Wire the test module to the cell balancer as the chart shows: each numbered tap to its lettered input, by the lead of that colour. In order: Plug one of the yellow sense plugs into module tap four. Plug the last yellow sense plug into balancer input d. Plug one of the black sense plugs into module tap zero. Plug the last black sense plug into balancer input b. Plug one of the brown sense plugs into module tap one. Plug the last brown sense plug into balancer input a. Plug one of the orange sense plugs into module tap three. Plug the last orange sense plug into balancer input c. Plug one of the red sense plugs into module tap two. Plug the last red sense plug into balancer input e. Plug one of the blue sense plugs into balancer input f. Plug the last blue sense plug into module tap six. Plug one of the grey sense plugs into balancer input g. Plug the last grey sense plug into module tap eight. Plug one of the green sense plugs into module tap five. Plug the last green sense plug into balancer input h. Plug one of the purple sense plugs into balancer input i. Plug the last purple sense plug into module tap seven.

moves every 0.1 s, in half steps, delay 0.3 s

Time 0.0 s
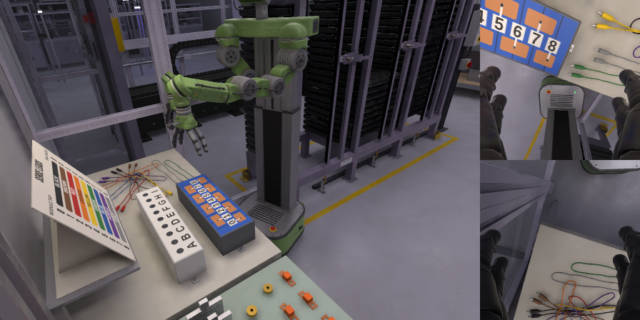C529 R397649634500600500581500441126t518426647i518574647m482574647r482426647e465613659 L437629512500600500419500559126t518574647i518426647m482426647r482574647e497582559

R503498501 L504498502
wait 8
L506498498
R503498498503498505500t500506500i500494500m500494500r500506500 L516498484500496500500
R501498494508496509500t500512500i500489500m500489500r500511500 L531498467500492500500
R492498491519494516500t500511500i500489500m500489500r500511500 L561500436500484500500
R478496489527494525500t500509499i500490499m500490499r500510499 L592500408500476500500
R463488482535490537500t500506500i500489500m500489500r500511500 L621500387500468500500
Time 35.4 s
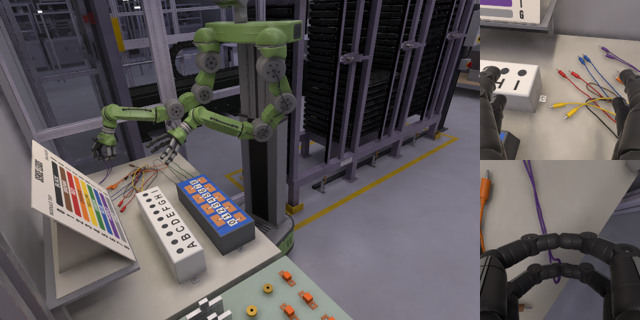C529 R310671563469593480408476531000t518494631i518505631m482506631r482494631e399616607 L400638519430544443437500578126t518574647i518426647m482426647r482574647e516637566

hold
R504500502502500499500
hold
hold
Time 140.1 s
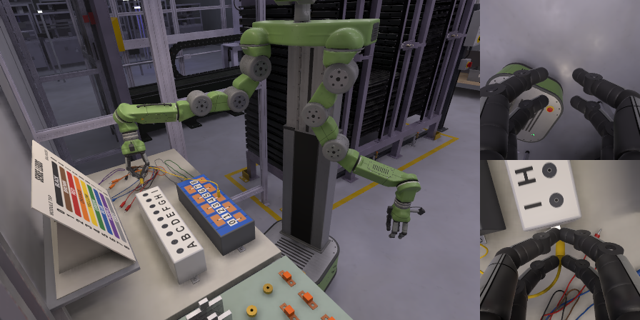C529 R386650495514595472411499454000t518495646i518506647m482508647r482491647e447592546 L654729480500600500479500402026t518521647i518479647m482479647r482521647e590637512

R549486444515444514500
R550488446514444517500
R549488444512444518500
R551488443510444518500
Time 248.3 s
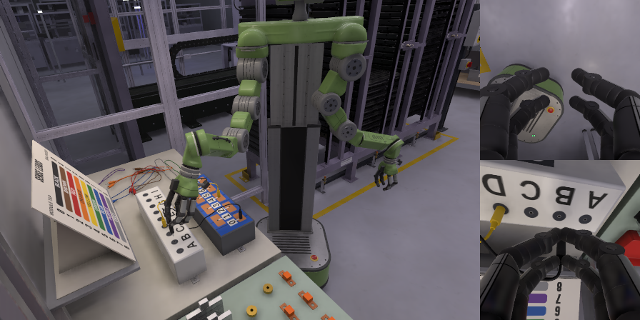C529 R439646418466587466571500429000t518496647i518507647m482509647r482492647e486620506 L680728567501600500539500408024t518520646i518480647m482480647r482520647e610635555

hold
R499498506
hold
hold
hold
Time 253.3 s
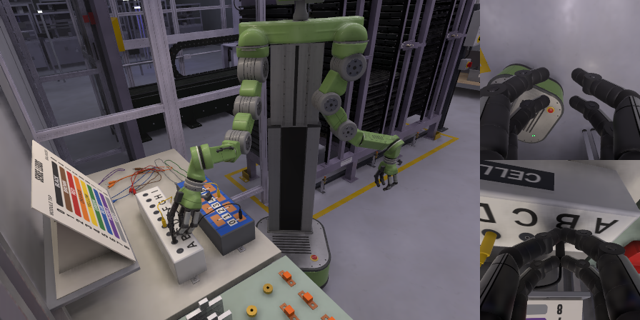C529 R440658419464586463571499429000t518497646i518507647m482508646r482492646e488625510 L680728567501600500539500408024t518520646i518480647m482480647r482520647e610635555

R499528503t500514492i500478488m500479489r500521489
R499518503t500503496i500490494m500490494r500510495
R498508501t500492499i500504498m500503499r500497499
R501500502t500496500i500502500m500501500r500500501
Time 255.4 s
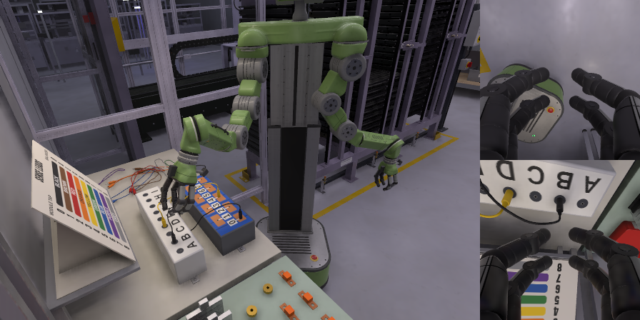C529 R439634419466588466571500429019t518482647i518518647m482518646r482482647e485615504 L680728566501600500539500408024t518520646i518480647m482480647r482520647e610635554

B507491449
B509490441
B510489433
B510488427
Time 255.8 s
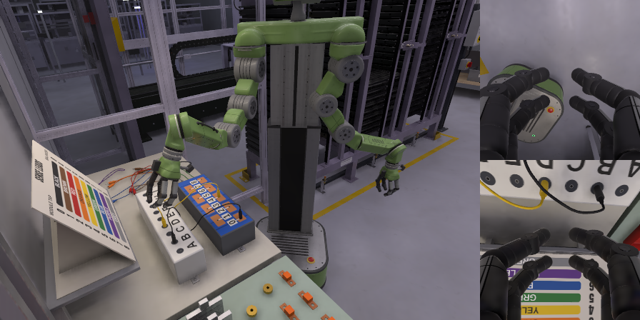C529 R418634432462588470562500421019t518482647i518518647m482518646r482482647e473615511 L675728549501600500527500404024t518520646i518480647m482480647r482520647e604635546

B510487422
B511486418
R501498504 B511486417
B511486417
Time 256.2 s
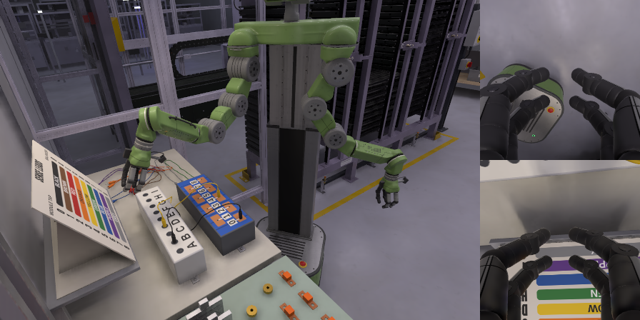C529 R390634456457588477547500412019t518482647i518518647m482518646r482482647e461615522 L663728526501600500510500400024t518520646i518480647m482480647r482520647e595635537

B511486418
B511486420
B511487425
B510489431
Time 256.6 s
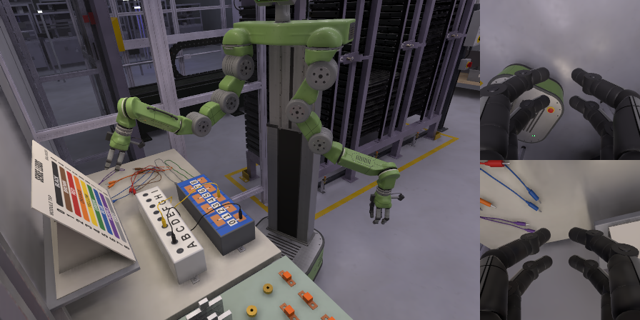C529 R359634496453588488524500403019t518482647i518518647m482518646r482482647e444615543 L642728499501600500486500401024t518520646i518480647m482480647r482520647e578635526

B509490438
B507491446
B506492455
B505494465
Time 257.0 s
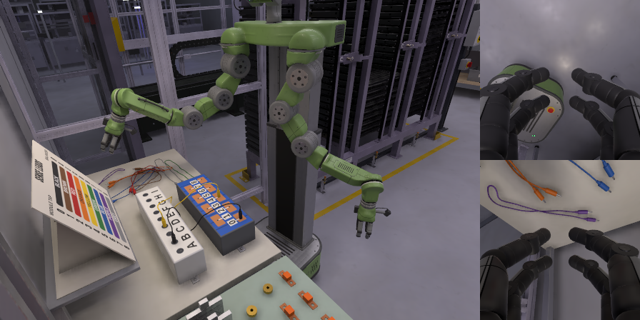C529 R340634536452588498503500400019t518482647i518518647m482518646r482482647e433615565 L617728480501600500465500406024t518520646i518480647m482480647r482520647e560635519

B504496476
B502498487
hold
hold
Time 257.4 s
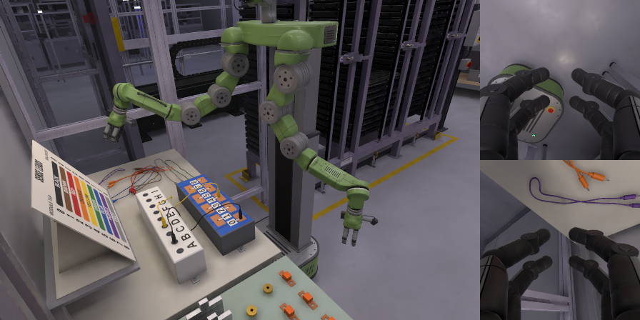C529 R334634561452588504491500400019t518482647i518518647m482518646r482482647e429616580 L602728471501600499454500411024t518520646i518480647m482480647r482520647e548635517

hold
hold
hold
hold
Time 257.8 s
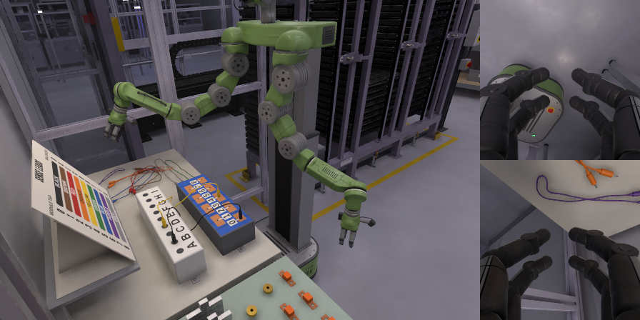C529 R334634564452587505490500401019t518482647i518518647m482518646r482482647e428615582 L600728470501600499453500412024t518520646i518480647m482480647r482520647e546635517

Rt500497501i500503501m500502501r500497501
Rt500484504i500516504m500516504r500484504
Rt500465505i500536505m500536505r500464505
Rt500456501i500548500m500548500r500452500
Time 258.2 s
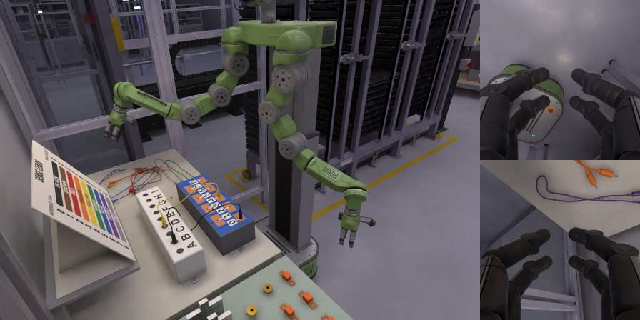C529 R333634564452588505490500401020t518482647i518518647m482518647r482482647e428615582 L600728470501600499453500412024t518520646i518480647m482480647r482520647e546635517

Rt500462496i500540495m500541495r500459495
Rt500476494
Ri500510497m500510497
hold
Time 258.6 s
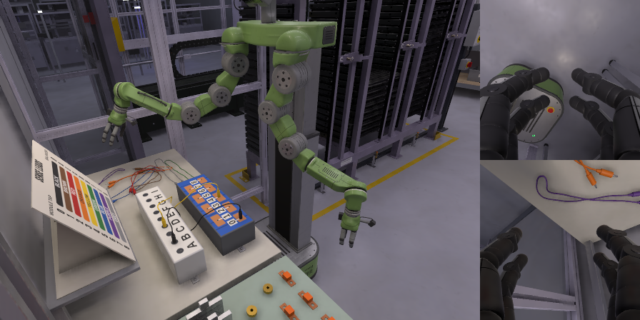C529 R334634564452588505490500401100t518442651i518558651m482558651r482442651e428615582 L600728470501600499453500412024t518520646i518480647m482480647r482520647e546635517

Rt500499500
Rt500501500
hold
R507498500499502498500t500509500i500494500m500494500r500506500
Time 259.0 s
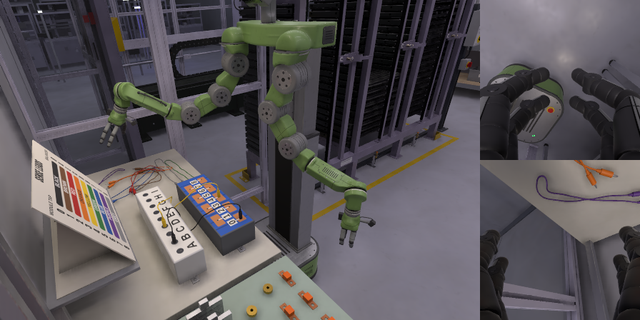C529 R333634564452588505490500401126t518425646i518574647m482574647r482426646e428615582 L600728470501600499453500412024t518520646i518480647m482480647r482520647e546635517

R514496495499504496500t500513500i500489500m500489500r500512500
R524498486499514488500t500512500i500489500m500489500r500512500
R532500473497528482500t500508500i500490499m500490499r500511500
R536508461495544479500t500506500i500490499m500489499r500512500
R537520455491554477500i500489500m500489500r500512500
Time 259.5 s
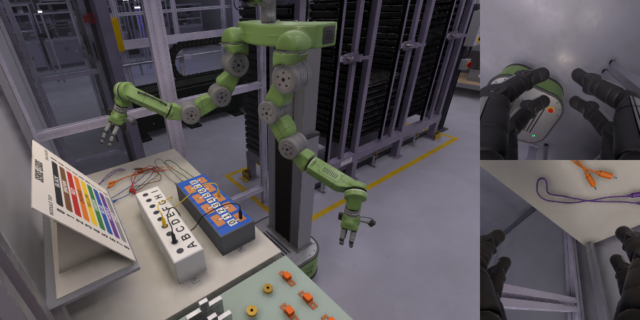C529 R335634563453588505488500401118t518434647i518568647m482568647r482433647e428615582 L600728470501600499453500412024t518520646i518480647m482480647r482520647e546635517

R536532453489558476500t500505500i500488500m500488500r500512500
R535540456486560476500t500506500i500488498m500487497r500512496
R534544457482562478500t500508500i500488493m500488493r500512491
R530548460482562481500t500508500i500487487m500487487r500513486
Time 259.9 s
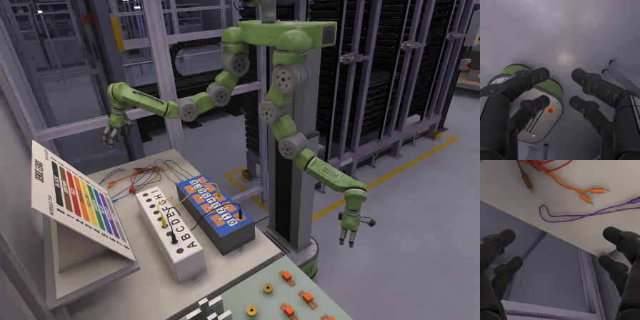C529 R343637555471595514456500410092t518444647i518553647m482552647r482449647e426607574 L600728470501600499453500412024t518520646i518480647m482480647r482520647e546635517

R529550461481562484500t500509497i500488487m500488487r500511488
R529552461479562488500t500509493i500489491m500489491r500510492
R528556463478562489500t500509490i500490496m500490496r500510497
R527558465477562491500t500511487i500491498m500490499r500510499
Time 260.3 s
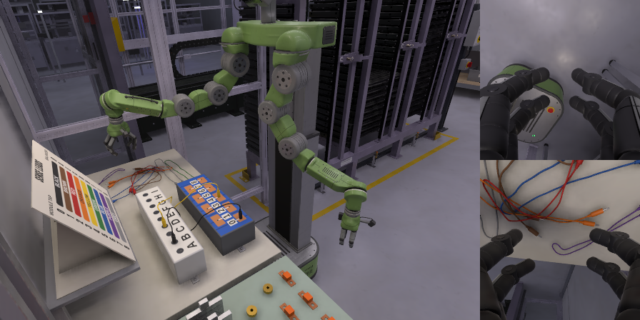C529 R350647546492599511422500438066t518454647i518535637m482535637r482466636e423601571 L600728470501600499453500412024t518520646i518480647m482480647r482520647e546635517

R528560466475562495500t500511491m500495500r500505500e522542514
R529562468474562498500t500509495i500495500m500495500r500505500e531556517
R527564469474562501500t500506498i500495500m500496500r500504500e541562520
R526562470475560503500t500505499e548564523
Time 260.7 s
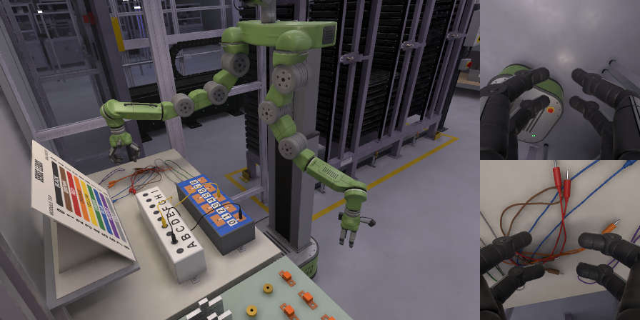C529 R355659537501600497402500478040t518468634i518524631m482523631r482478631e425605572 L600728470501600499453500412024t518520646i518480647m482480647r482520647e546635517

R525560473475554505500t500507500
R523554477476548507500
R519544482478536508500t500505500
R514530488485522506500t500500499i500497499m500497499r500503499
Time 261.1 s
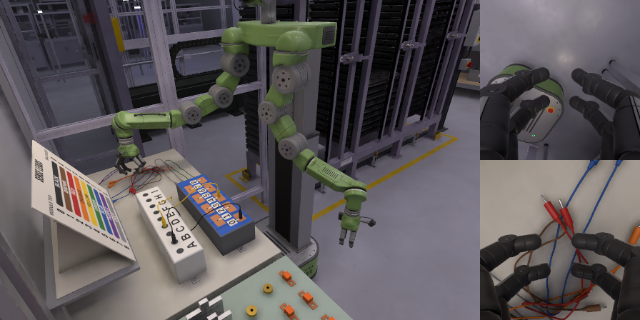C529 R361673530495598480403500522026t518476630i518518630m482518631r482482631e435618576 L600728470501600499453500412024t518520646i518480647m482480647r482520647e546636517

R505518494492512503500t500503498i500492497m500492497r500507497
Rt500501500i500499500m500499500r500501500
Ri500502501m500502501r500498501
Rr500496502
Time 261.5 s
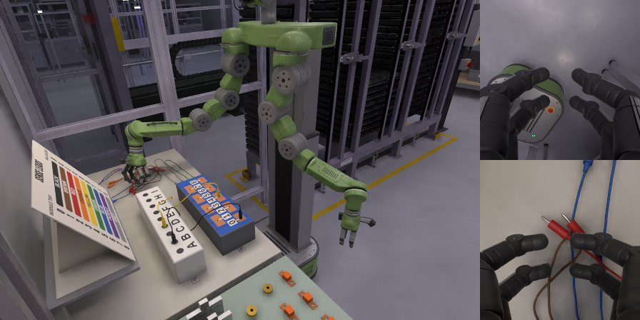C529 R363680526486594470410500543020t518481630i518517630m482517631r482483630e441625579 L600728470501600499453500412024t518520646i518480647m482480647r482520647e546636517

hold
R504504502499510503500
R503514501499528503500m500501500
R503524501500538500500
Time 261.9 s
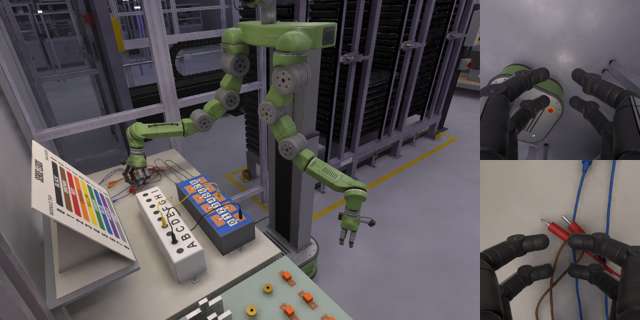C529 R363682526485594470411500545018t518482630i518516630m482517630r482483630e442625579 L600728470501600499453500412024t518520646i518480647m482480647r482520647e546636517

R500532500500540500500
R501532502500530500500
R503522501
R501510502499504503500t500505500i500495500m500495500r500505500
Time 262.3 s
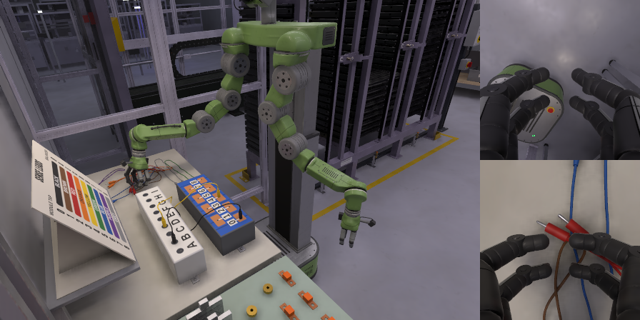C529 R363685526479594473421500562019t518482630i518517630m482517631r482483631e445627579 L600728470501600499453500412024t518520646i518480647m482480647r482520647e546636517

hold
Rt500505500i500495500r500505500
R503504501t500503500i500495500m500496501r500505500
Rt500503500i500495500m500496501r500505500
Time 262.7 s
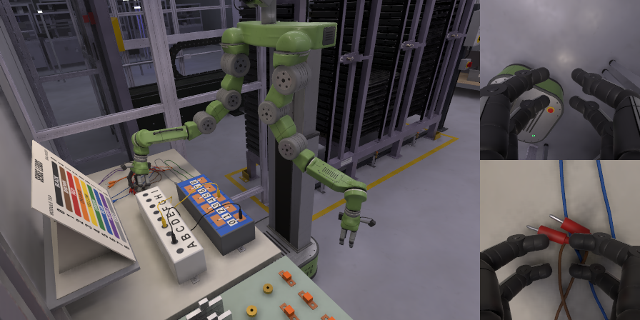C529 R363689526475594476428499570014t518485630i518515630m482516630r482485631e446628578 L600728470501600499453500412024t518520646i518480647m482480647r482520647e546636517

Rt500503500i500495500m500496501r500505500
Rt500504500i500495500m500500501r500505500
Rt500504500i500495500r500505499
Rt500504500i500495500r500506499
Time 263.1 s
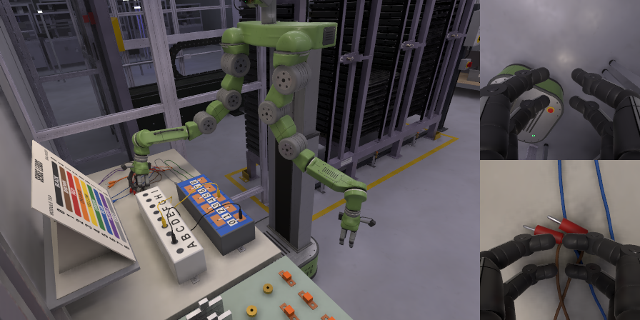C529 R363689526475594476428499570005t518489630i518510630m482512630r482490631e446628578 L600728470501600499453500412024t518520646i518480647m482480647r482520647e546636517

Rt500504500i500495500r500505500
Rt500505499i500500499r500504500
Rt500505499
Rt500506499
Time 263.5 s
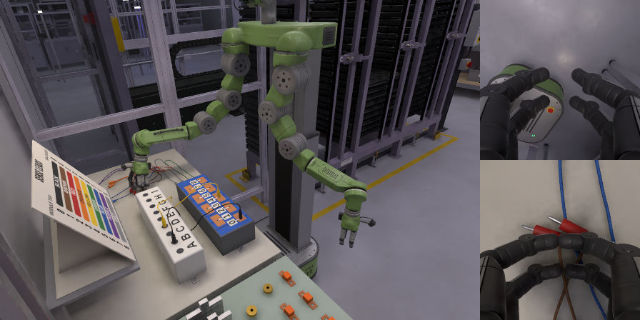C529 R363689526475594476428499570000t518493631i518506631m482512630r482496630e446628578 L600728470501600499453500412024t518520646i518480647m482480647r482520647e546636517

Rt500501499i500497498m500499500
Rt500502497i500493496m500496498r500505497
Rt500504496i500489494m500493497r500508495
Rt500505496i500489494m500492497r500508495
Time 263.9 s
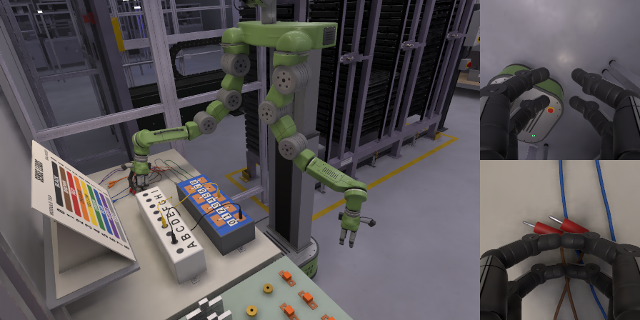C529 R363689526475594476428499570000t518496632i518508632m482512630r482498631e446628578 L600728470501600499453500412024t518520646i518480647m482480647r482520647e546636517

Ri500490495r500508495
hold
hold
hold
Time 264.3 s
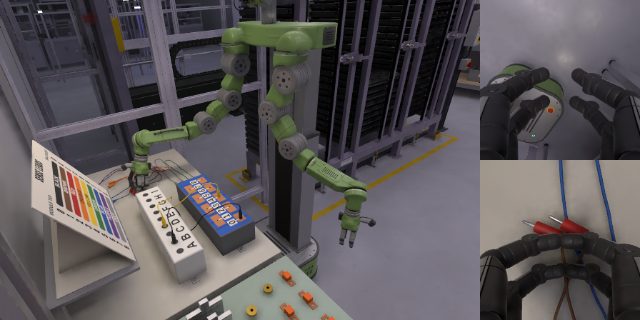C529 R363689526475594476428499570000t518495631i518506631m482512630r482499631e446628578 L600728470501600499453500412024t518520646i518480647m482480647r482520647e546636517

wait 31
R503494501t500506496i500490494m500492496r500509494
R504484502501500502500m500491496
R502468503
R501454504
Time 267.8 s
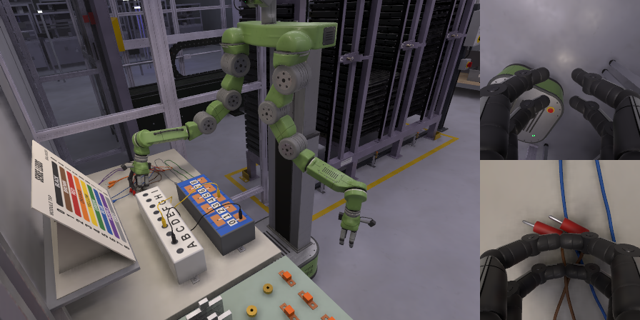C529 R363689526475594476428499570000t518495631i518506631m482512630r482499631e446628578 L600728470501600499453500412024t518520646i518480647m482480647r482520647e546636517

R499434503498500501500
R501422504
R500410507499500503500
R500404510499500506500
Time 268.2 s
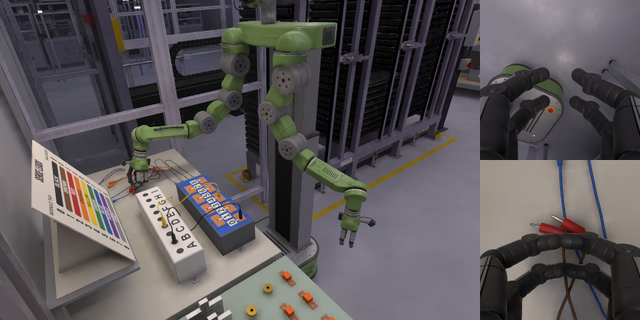C529 R363682526474594476428498570000t518495631i518506631m482512630r482499631e447628579 L600728470501600499453500412024t518520646i518480647m482480647r482520647e546636517

R500402510498500508500
R500400510497500509500
R501400512496502512500
R502400513497502514500
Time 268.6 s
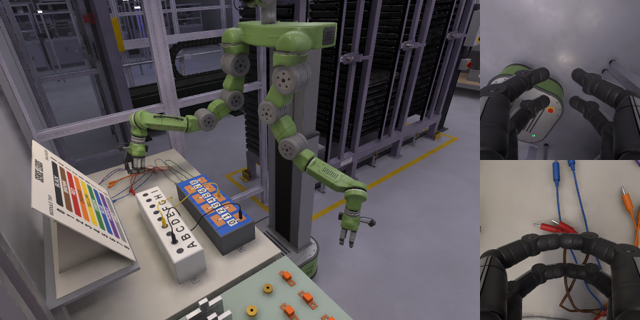C529 R363663527471592475428496570000t518495631i518506631m482512630r482499631e447624579 L600728470501600499453500412024t518520646i518480647m482480647r482520647e546636517

R502400513497502517500
R500400514495500518500
R500400517495502518500
R501400519495502521500
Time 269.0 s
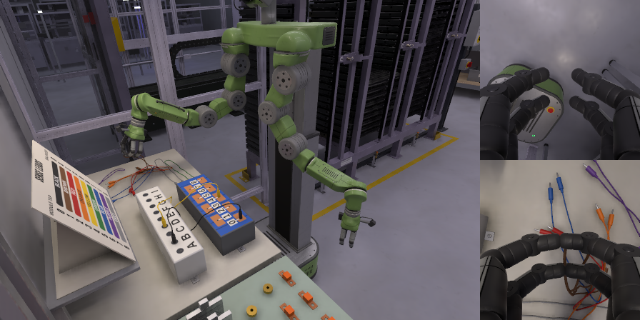C529 R363640530460588473430490571000t518495631i518506631m482512630r482499631e448620580 L600728470501600499453500412024t518520646i518480647m482480647r482520647e546636517

R502402520494502523500
R501402523495502525500
R501402523495502525500
R501400523494502526500
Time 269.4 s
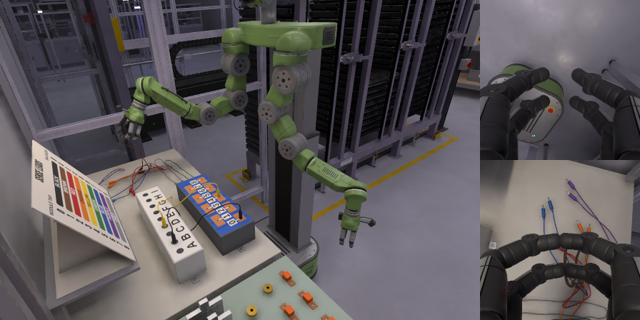C529 R363622532449581471433484572000t518495631i518506631m482512630r482499631e449617580 L600728470501600499453500412024t518520646i518480647m482480647r482520647e546636517

R501402526492504527500
R502402528492504527500
R502402530493502529500
R502402530493502529500
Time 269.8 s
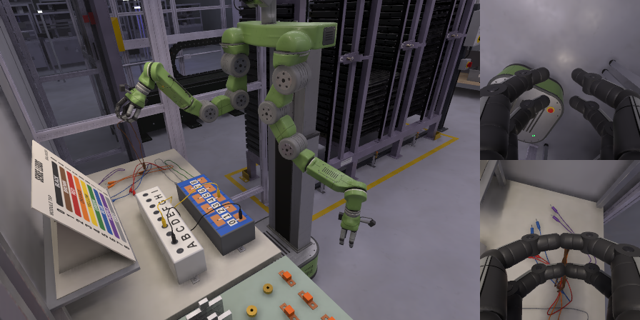C529 R362598538433567468439473574000t518495631i518506631m482512630r482499631e450614582 L600728470501600499453500412024t518520646i518480647m482480647r482520647e546636517

R502410530494502526500
R502418530494502523500
R502432528495502518500
R501446523496502512500
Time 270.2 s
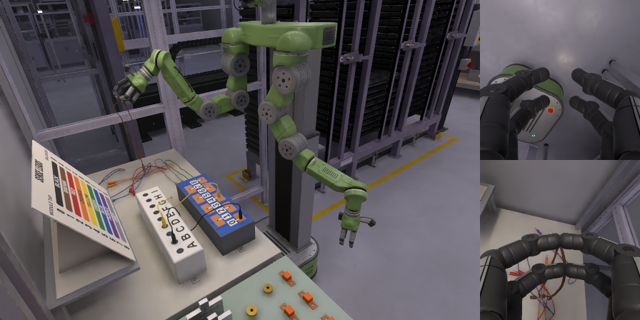C529 R362581543422553467445466576000t518495631i518506631m482512630r482499631e449612582 L600728470501600499453500412024t518520646i518480647m482480647r482520647e546636517

R501464516498502508500
R500478510499502506500
R502488506
hold
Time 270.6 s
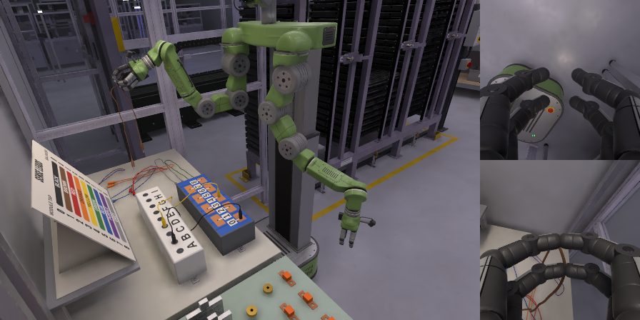C529 R362567548416542466450462578000t518495631i518506631m482512630r482499631e447609583 L600728470501600499453500412024t518520646i518480647m482480647r482520647e546636517

hold
hold
hold
hold
